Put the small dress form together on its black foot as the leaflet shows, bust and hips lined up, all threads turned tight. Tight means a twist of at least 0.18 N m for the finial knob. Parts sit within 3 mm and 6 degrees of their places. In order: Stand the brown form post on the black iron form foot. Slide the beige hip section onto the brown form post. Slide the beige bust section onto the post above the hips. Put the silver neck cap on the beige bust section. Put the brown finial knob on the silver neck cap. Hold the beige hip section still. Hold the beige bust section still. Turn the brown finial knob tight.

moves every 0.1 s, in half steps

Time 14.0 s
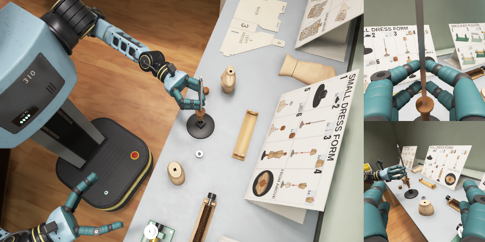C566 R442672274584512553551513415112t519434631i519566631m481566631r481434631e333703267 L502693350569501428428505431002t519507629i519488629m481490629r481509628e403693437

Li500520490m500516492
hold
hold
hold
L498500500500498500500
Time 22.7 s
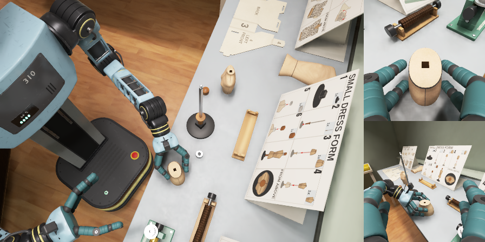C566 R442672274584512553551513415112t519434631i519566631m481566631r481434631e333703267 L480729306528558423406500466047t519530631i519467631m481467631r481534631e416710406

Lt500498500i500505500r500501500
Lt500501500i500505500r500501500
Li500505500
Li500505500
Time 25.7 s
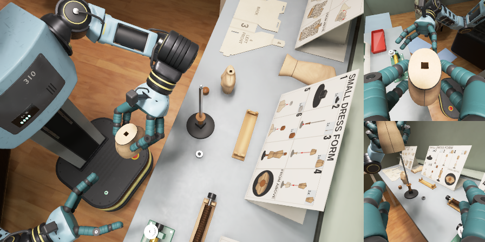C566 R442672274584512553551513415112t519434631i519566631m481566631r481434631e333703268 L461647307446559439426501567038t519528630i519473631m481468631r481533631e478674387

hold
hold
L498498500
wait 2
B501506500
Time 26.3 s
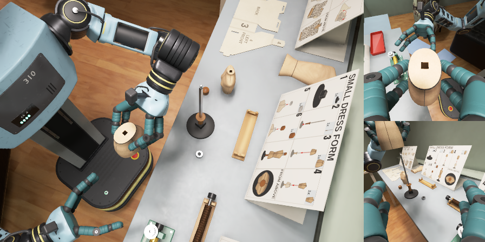C566 R442672274584512553551513415112t519434631i519566631m481566631r481434631e333703268 L461646307446558440426501567038t519528630i519473631m481468631r481533631e478673387

B502517500
B504531501
B506543501
L507500512 B508553501
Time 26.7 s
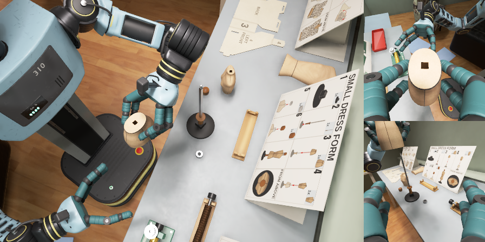C566 R447672280584512553551513415112t519434631i519566631m481566631r481434631e341703276 L466646312446558440426501567038t519528630i519473631m481468631r481533631e486673396

B509559501
B509563501
B508564501
B508561501
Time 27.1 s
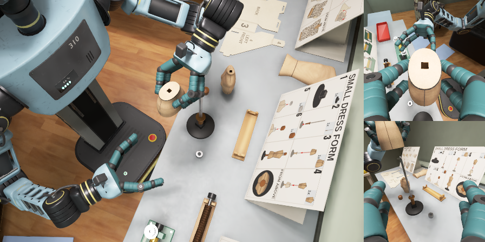C566 R468672302584512553552513415112t519434631i519566631m481566631r481434631e359703295 L487646334446558439426501567038t519528630i519473631m481468631r481533631e504673415

B508555501
B507547501
B505536501
B503523501
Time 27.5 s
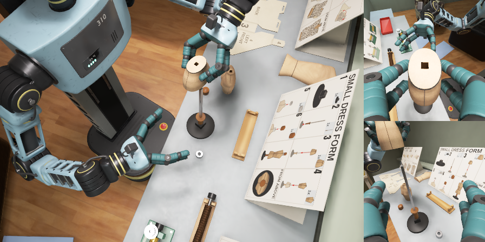C566 R483672318584513553552513415112t519434631i519566631m481566631r481434631e373703310 L502646350446558439426501567038t519528630i519473631m481468631r481533631e518673430

B501510500
hold
hold
hold
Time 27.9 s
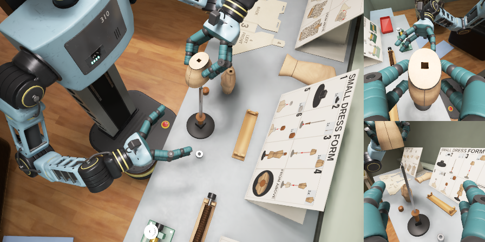C566 R483672319584512553552513415112t519434631i519566631m481566631r481434631e374703312 L502646351446558439426501567038t519528630i519473631m481468631r481533631e519673432

hold
hold
hold
hold
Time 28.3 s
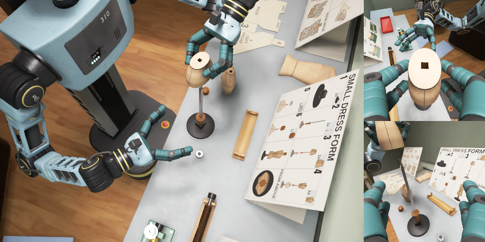C566 R484672319584512553552513415112t519434631i519566631m481566631r481434631e375703311 L503646352446558439426501567038t519528630i519473631m481468631r481533631e519673432

hold
L500498494
L503500490502502500500
L503514488
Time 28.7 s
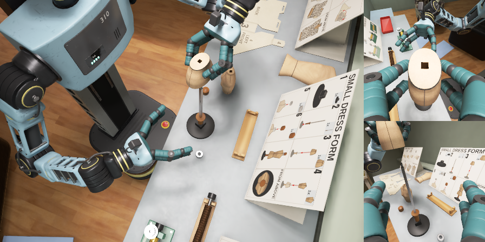C566 R484672319584512553552513415112t519434631i519566631m481566631r481434631e375703312 L503646351446558439426501567038t519528630i519473631m481468631r481533631e519672431

L502528492
L500536498
L498534502
L498522504500500500500
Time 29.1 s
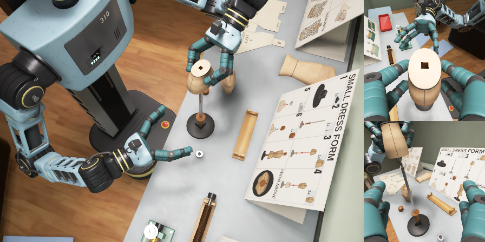C566 R484672319584512553552513415112t519434631i519566631m481566631r481434631e375703312 L503651349445559440426500568038t519528630i519473631m481468631r481533631e518675433

L498510502
hold
hold
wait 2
L498502502
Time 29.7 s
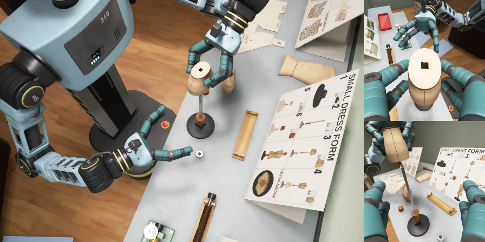C566 R484672319584512553552513415112t519434631i519566631m481566631r481434631e375703312 L503653350445559440426500568038t519528630i519473631m481468631r481533631e518676433

L500506502
L500510504
L500510504
L500512502
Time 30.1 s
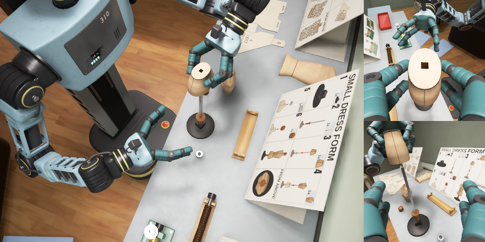C566 R484672319584512553552513415112t519434631i519566631m481566631r481434631e375703312 L503654350445559440426500568038t519528630i519473631m481468631r481533631e517676434

L500510502
L498512502
L498512502
L498512502
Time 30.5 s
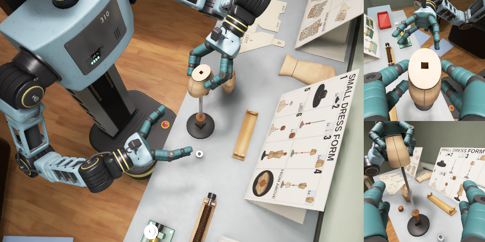C566 R484672319584512553552513415112t519434631i519566631m481566631r481434631e375703312 L504657350445559440426500568038t519528630i519473631m481468631r481533631e517678435

L498510502
L498510502
L498512500
L498512500
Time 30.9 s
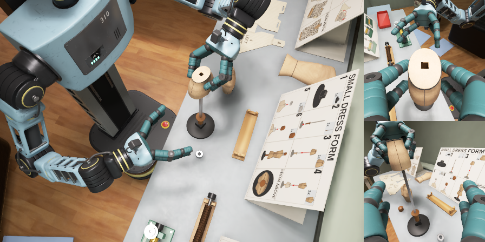C566 R484672319584512553552513415112t519434631i519566631m481566631r481434631e375703312 L504659350445559440426500568038t519528630i519473631m481468631r481533631e516679436

L498512502
L498508502
L498506502
hold
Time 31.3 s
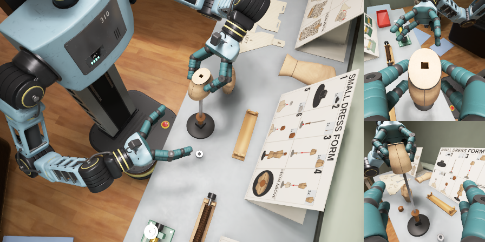C566 R484672319584512553552513415112t519434631i519566631m481566631r481434631e375703312 L504661350445559440426500568038t519528630i519473631m481468631r481533631e516680436

hold
hold
L498510502
L498524502
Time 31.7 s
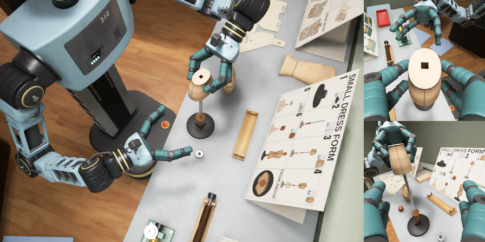C566 R484672319584512553552513415112t519434631i519566631m481566631r481434631e375703312 L504662350445559440426500568038t519528630i519473631m481468631r481533631e515680437

L498546502500498500500
L498562502
L500576502
L500580502
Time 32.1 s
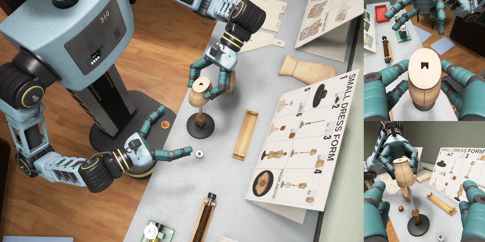C566 R484672319584512553552513415112t519434631i519566631m481566631r481434631e375703312 L504673350446558440426500567038t519528630i519473631m481468631r481533631e512684441

L498582502e471532522
L498582502e471532520
L498582502
L498580502
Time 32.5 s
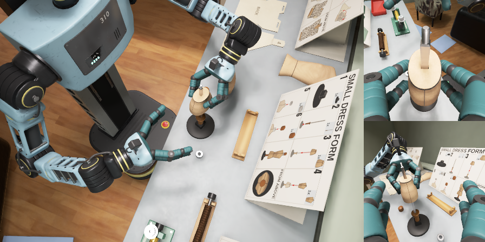C566 R484672319584512553552513415112t519434631i519566631m481566631r481434631e375703311 L504687350445558440426500567038t519528630i519473631m481468631r481533631e507690445

L498580502
L498580502
L498578502
L500570502
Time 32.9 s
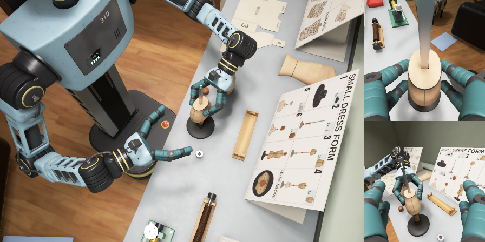C566 R484672319584512553552513415112t519434631i519566631m481566631r481434631e375703311 L504701350445558440426500567038t519528630i519473631m481468631r481533631e503693448

L498556502t500490498i500516496m500517496
L498538500
L500522500
L500512500
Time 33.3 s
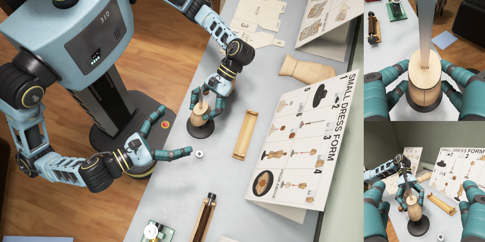C566 R484672319584512553552513415112t519434631i519566631m481566631r481434631e375703311 L504708350446558440426500567038t519528630i519473631m481468630r481533631e501695449

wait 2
Lt500493499i500512498m500512498r500488498
Lt500498499i500504499m500504499r500496499
Lt500501500i500499500m500499500r500501500
Lt500503500i500497500m500497500r500503500
Lt500505500i500495500m500495500r500505500
Lt500519500i500480500m500483500r500517500
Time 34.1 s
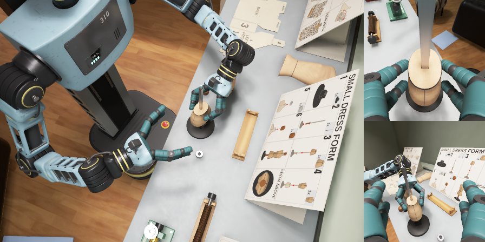C566 R484672319584512553552513415112t519434631i519566631m481566631r481434631e375703311 L504708350446559440426500567044t519531631i519470631m481465630r481535631e501695449

L498500502t500525500i500474500m500478500r500522500
Lt500520500i500479500m500483500r500516500
Lm500491500r500508500
Lt500502500
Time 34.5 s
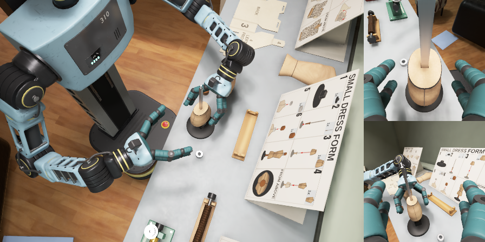C566 R484672319584512553552513415112t519434631i519566631m481566631r481434631e375703311 L504709350446559440426500567090t519554631i519447631m481447631r481554631e501695450

L500498502
L504492508
L513482517
L526468533
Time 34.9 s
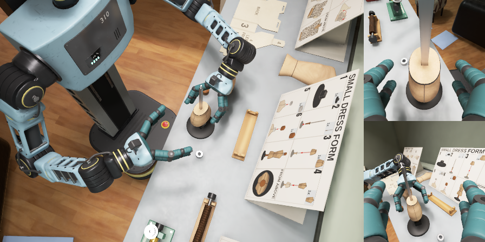C566 R484672319584512553552513415112t519434631i519566631m481566631r481434631e375703311 L505707351446559440426500567092t519554631i519446631m481446631r481554631e501694450

L539456546500498498500e511482523
L547450559498492496500e506480540
L550452571496480494500e493480562
L553462589495462490500e471478600
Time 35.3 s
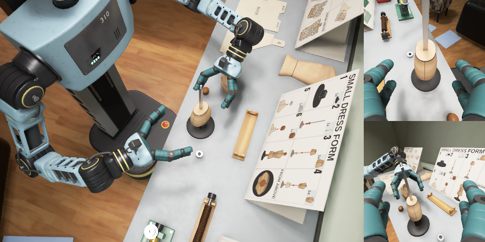C566 R484672319584512553552513415112t519434631i519566631m481566631r481434631e375703311 L514699362452559435421503561092t519554631i519446631m481446631r481554631e502691457

L552474603493450486500e445474625
L553486619495452488500e429472624
L551498629498462494500e422476602
L552510635500474502500e428484574
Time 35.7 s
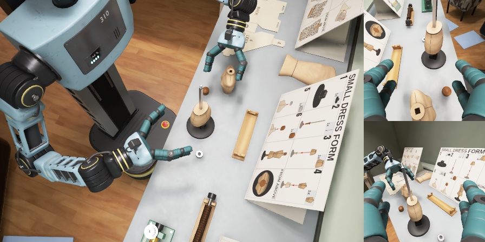C566 R483672319584512553552513415112t519434631i519566631m481566631r481434631e375703312 L523697382475559423408509538092t519554631i519446631m481446631r481554631e491687477

L549520633502482508500
L543528626503482510500
L532534612505478510500
L519542591505470510500
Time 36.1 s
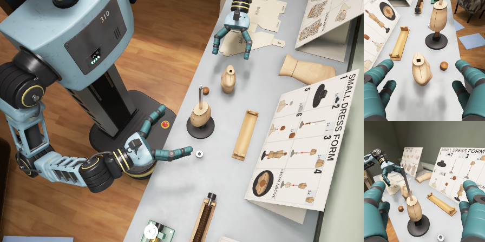C566 R484672319584512553552513415112t519434631i519566631m481566631r481434631e375703311 L531701403481558421403504526092t519554631i519446631m481446631r481554631e479686485

L506544566504466508500
L498544532504472506500
L496538500502482502500
L495532480502492502500
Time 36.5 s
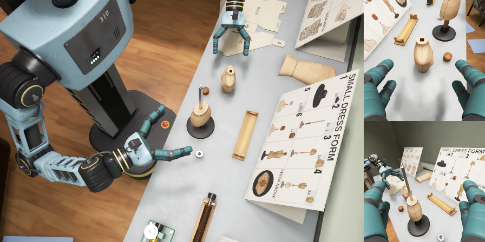C566 R484672319584512553552513415112t519434631i519566631m481566631r481434631e375703311 L531709408491559420401500511092t519554631i519446631m481446631r481554631e469689487

L497524476
L495514482
hold
hold
